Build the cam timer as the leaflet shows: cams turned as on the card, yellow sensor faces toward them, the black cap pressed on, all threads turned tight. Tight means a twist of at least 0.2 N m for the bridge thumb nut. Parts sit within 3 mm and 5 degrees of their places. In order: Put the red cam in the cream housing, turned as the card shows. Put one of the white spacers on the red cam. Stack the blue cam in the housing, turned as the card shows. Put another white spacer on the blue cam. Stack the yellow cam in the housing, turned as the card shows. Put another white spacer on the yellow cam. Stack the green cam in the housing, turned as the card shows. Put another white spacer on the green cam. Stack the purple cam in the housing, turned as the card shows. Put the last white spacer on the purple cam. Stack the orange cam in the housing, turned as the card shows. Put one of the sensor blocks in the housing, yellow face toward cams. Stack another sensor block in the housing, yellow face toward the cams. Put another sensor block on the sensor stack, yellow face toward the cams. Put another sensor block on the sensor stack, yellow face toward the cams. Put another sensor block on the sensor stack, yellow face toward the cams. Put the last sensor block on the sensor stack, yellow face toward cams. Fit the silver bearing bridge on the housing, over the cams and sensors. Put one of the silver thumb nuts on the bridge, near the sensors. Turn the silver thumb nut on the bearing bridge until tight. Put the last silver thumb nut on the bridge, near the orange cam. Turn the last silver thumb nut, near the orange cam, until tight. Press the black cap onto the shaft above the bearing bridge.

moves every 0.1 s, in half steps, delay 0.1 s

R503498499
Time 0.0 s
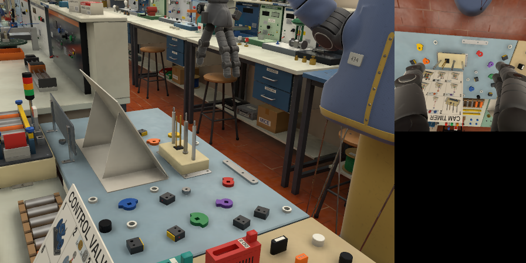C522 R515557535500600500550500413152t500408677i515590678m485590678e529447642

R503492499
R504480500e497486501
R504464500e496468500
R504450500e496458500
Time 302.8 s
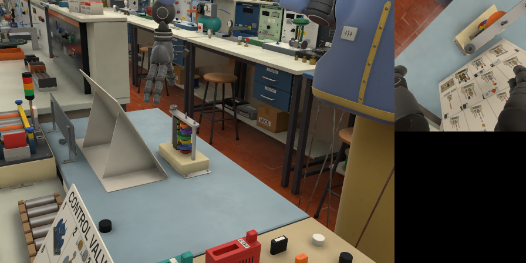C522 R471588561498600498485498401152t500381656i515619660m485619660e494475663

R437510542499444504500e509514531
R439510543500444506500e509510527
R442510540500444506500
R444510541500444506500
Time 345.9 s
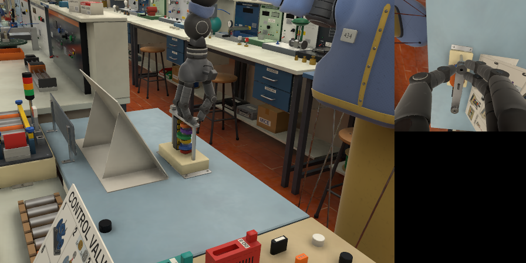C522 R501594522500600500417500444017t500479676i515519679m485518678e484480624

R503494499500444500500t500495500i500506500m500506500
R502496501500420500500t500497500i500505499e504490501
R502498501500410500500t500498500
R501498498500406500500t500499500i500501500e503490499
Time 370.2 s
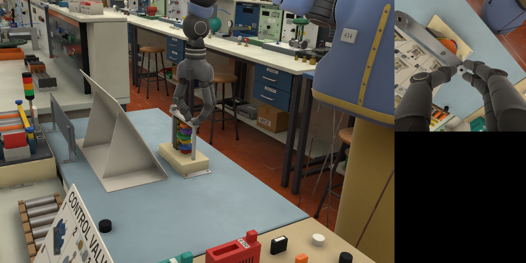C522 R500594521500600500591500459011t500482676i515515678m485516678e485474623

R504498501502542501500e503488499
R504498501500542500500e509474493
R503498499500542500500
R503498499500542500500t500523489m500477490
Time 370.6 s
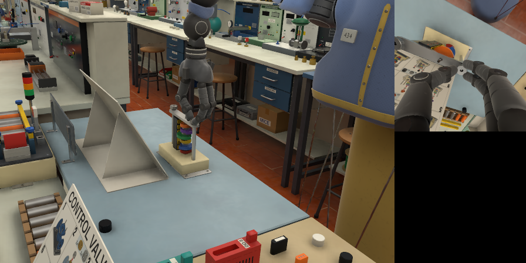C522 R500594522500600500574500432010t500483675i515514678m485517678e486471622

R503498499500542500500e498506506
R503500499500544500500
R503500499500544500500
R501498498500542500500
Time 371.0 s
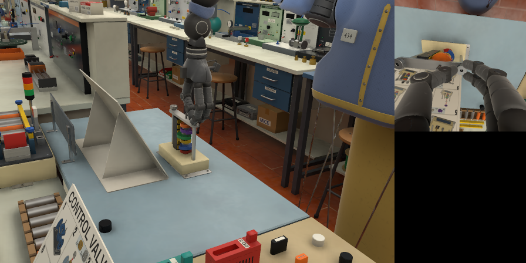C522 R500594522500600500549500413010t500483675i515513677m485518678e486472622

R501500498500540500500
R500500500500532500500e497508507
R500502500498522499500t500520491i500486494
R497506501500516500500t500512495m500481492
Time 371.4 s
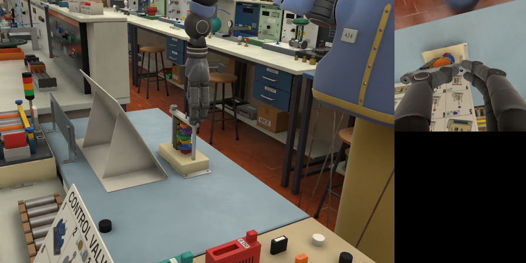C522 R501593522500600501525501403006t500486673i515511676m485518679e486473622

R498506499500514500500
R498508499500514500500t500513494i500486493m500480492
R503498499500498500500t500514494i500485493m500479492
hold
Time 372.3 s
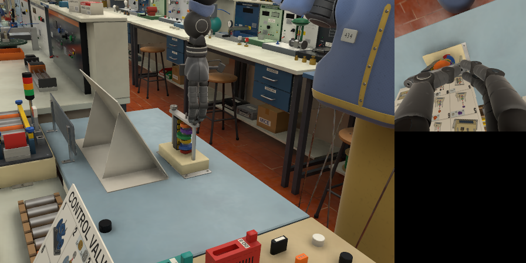C522 R501593522501600501515501401000t500491673i515509677m485515678e486473622

hold
hold
R503498499500500500500
hold
hold
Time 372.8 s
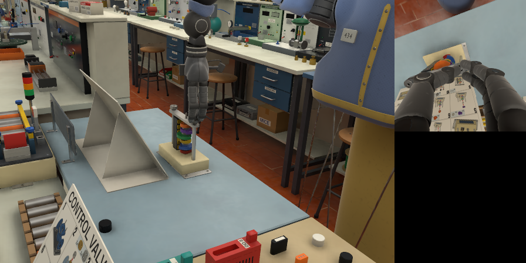C522 R501593521501600501515501401000t500490673i515509677m485515678e486473622

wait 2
Rt500511494i500490494m500484493
R502500501499498502500t500498499i500502498m500497497
Rt500485503i500514501m500508500
Rt500482504i500518502m500511501
Rt500480505i500517503m500513502
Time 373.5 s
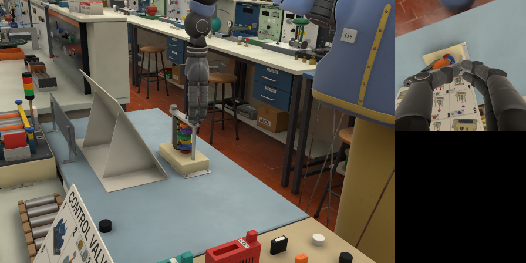C522 R501593521500600501516501401008t500485673i515515676m485517677e486473622

Rt500489503i500508501m500508501
Rt500497500m500503500
Rt500502500
Rm500499500
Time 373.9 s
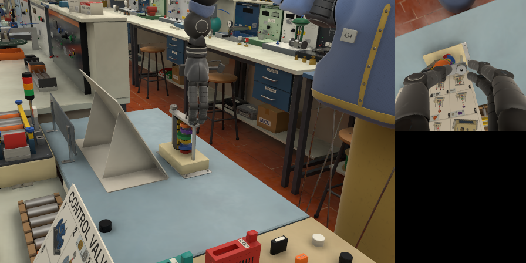C522 R501593522500600501516501401033t500471677i515526678m485527678e486473622

hold
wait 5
R503500499500498500500t500501500i500499500m500498500
R503502499500494500500
R500500500497472501500m500499500
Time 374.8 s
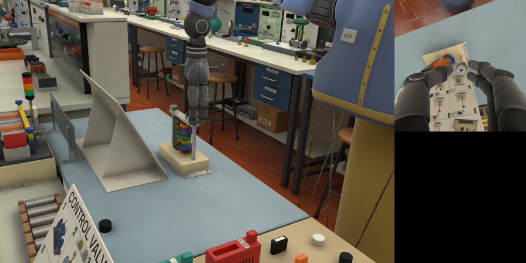C522 R501593522500600501516501401031t500473677i515526678m485526678e486473622

R500498500497450501500
R501500498499450502500
R501504498500460500500e501498498
R503504499500478500500
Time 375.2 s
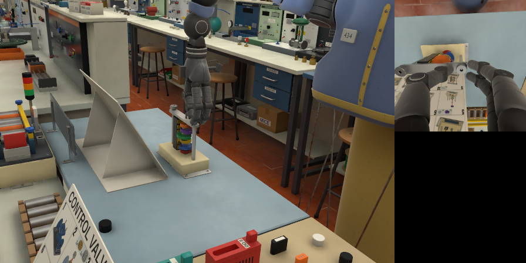C522 R500594522500600500544500410029t500474677i515525678m485525678e486473622

hold
hold
R503498499
Rt500505500i500496500m500496500
Ri500495500m500495500
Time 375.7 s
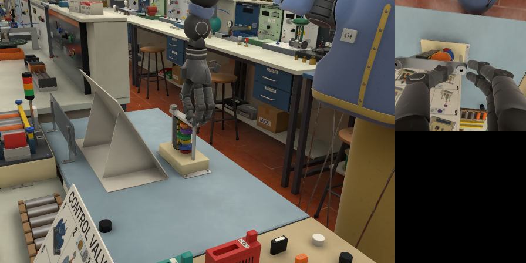C522 R500594522500600500552500415029t500474677i515525678m485525678e486473622

R503498499500502500500t500506500m500495500
Rt500506500i500495500m500495500
R503498499500502500500t500505500i500495500m500495500
R504498500500504500500t500501500i500495500m500495500
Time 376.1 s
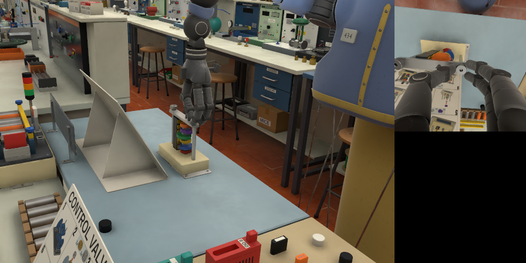C522 R500594521500600500551500414019t500479677i515521678m485520678e486473622

Ri500499500m500499500
R503500499500502500500t500511495i500494497m500493497
R502500501500502500500t500522491i500487495m500486494
R502498501500504500500t500529486i500481492m500480491
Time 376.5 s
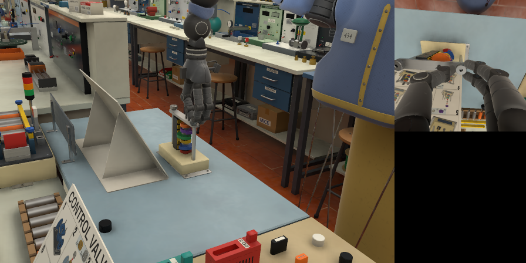C522 R500594521500600500550500413015t500480677i515517678m485517678e486473622

R504498500t500527487
R505498498500502500500i500481492m500480491
R505498498500506500500
R505498498500518500500
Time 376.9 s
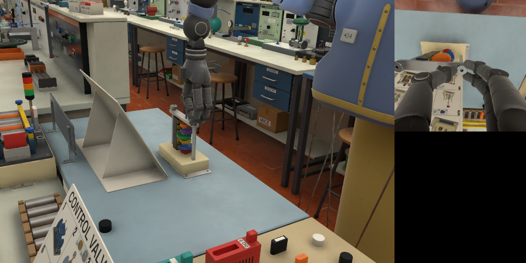C522 R500594522500600500548500412011t500483676i515516677m485516678e486473622

R504498500500530500500
R504498500500538500500e498508506
R504498500499538502500
R503498499500498500500
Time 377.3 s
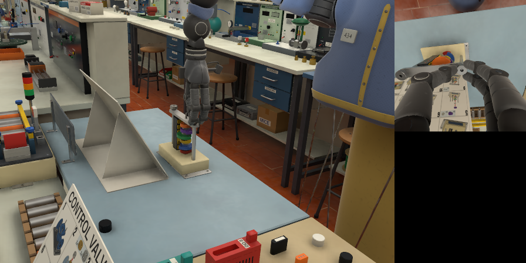C522 R500595522500600500534500406011t500483676i515516677m485517678e486474623

hold
hold
hold
hold
R503498499500516500500
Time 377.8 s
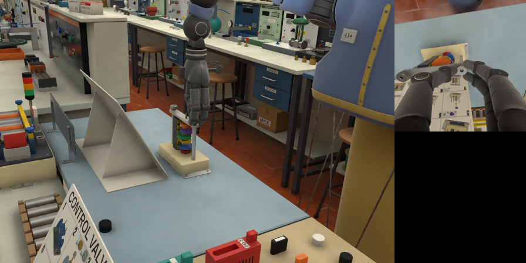C522 R500594522500600500531500405011t500483676i515515677m485517678e485474623

R503498499499532502500
R503498499499538502500e504488501
R502498501500538500500e510470497
R500498500500538500500t500525488i500485494m500477491
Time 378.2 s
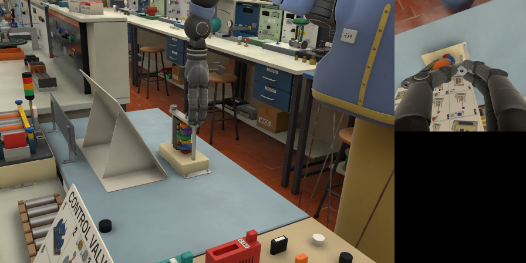C522 R501595522500600500514500401010t500483676i515514677m485518678e486473623

R500498500500536500500
R498498499500524500500
Ri500489495m500475490
hold
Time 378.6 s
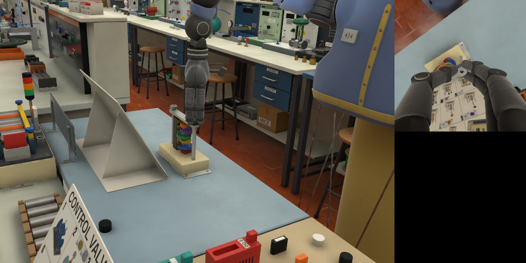C522 R501594522500600499491499400010t500483676i515511676m485519678e486472623

hold
R497498501502516501500t500528486i500487494m500472488e500498500
R499498502502528501500t500529485i500486493m500472487
R500498500502534501500m500471487
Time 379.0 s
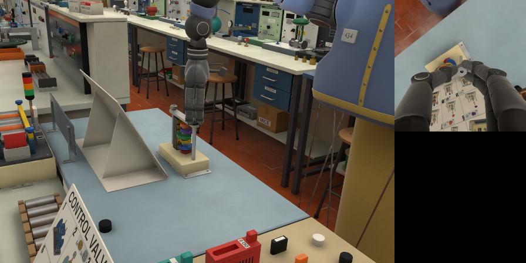C522 R501594522500600499489499401010t500483676i515512676m485519678e486472622

R500498500500532500500
R500496500500522500500
hold
Ri500488494m500469486
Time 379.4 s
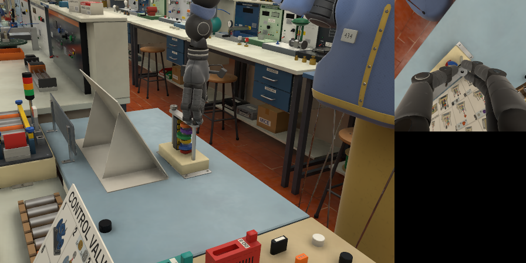C522 R502595522500600499467499405009t500484676i515511676m485520678e486473623

hold
R503498499500500500500
hold
hold
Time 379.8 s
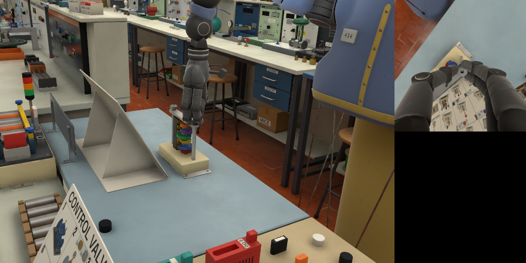C522 R502595522500600500467499405008t500484676i515510676m485520678e486473622

hold
R503498499500500500500
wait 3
Rt500526486i500490495m500470486
R500496500t500513495i500495498m500485495
R499496502t500499500i500501500m500500501
R499496502502500501500t500498500i500502500m500501500
Rt500497500i500503500m500502500
R498498499500498500500t500497499i500504499m500503499
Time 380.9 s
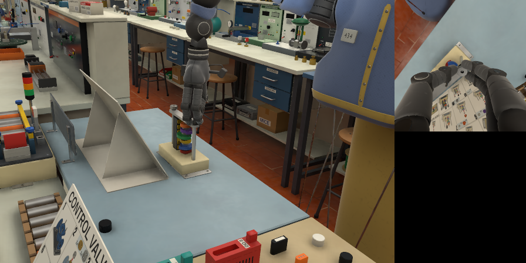C522 R502594522500600499468499405011t500483676i515511676m485522679e486473622

Rt500494500i500510501m500505499
R499494502500498500500t500493500i500513501
R499490502500492500500t500495501i500514502m500501500
R501490498500466500500i500508502m500498500
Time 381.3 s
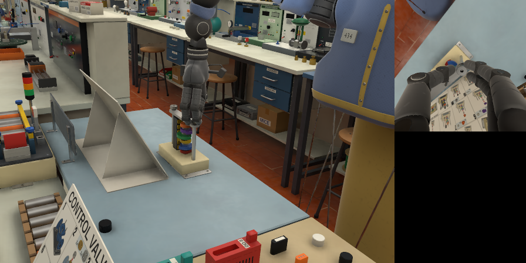C522 R501594522500600500469500405024t500476676i515520677m485527678e486473623

R500494496500438500500i500502501e504490495
R500498496502420501500i500498500
R501496496500410500500i500497500
R501496498500406500500e504484500
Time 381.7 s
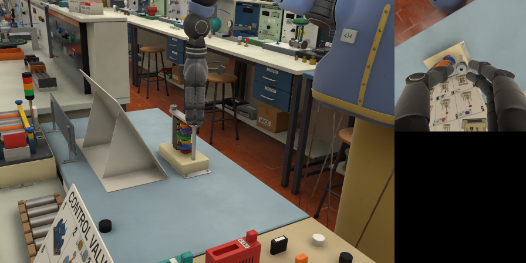C522 R500593522500600500501500400030t500474677i515527678m485525678e487470622

R500498500500406500500
R503500499500416500500
R503502499500436500500e502496494
R501502498500460500500
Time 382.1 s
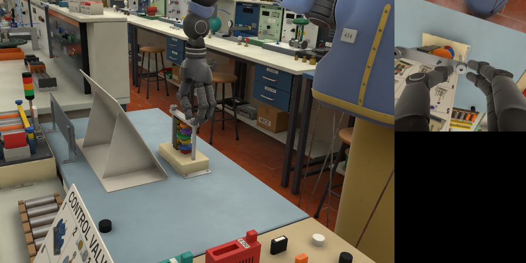C522 R500594521500600500565500424028t500474677i515525678m485525678e488467621

R503500499499482502500
hold
R503498499500500500500
hold
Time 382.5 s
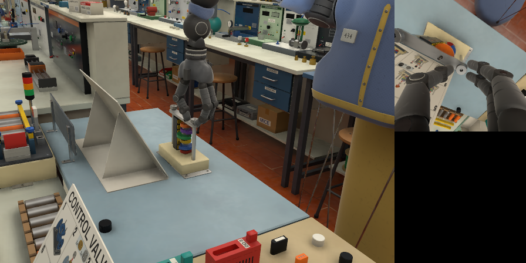C522 R500594521499600500582500443028t500474677i515525678m485525678e488466620

hold
R503498499500502500500t500505500i500495500m500495500
hold
R504498500500502500500t500505500i500495500m500495500
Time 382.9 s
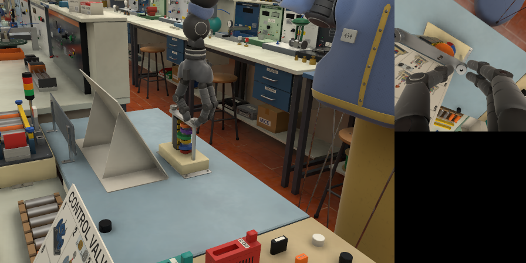C522 R500594521500600500582500443027t500474677i515524678m485524678e488466620

R504498500500504500500t500505500i500495500m500495500
Rt500505500i500495500m500495500
R503498499500502500500t500499500i500495500m500495500
R503498499500502500500t500501500i500499500m500499500
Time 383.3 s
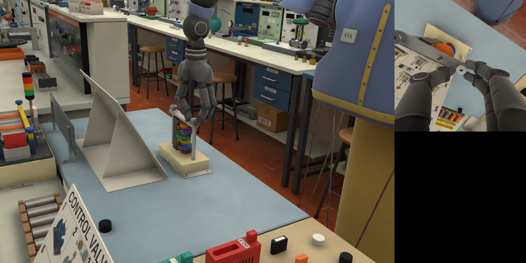C522 R500594521500600500581500441017t500479677i515519678m485519678e488467620

R503498499500504500500t500512495i500491496m500492496
Rt500525489i500483492m500484492
R502498501500502500500t500532483i500476488m500477489
R503496499499502502500t500530484i500477489
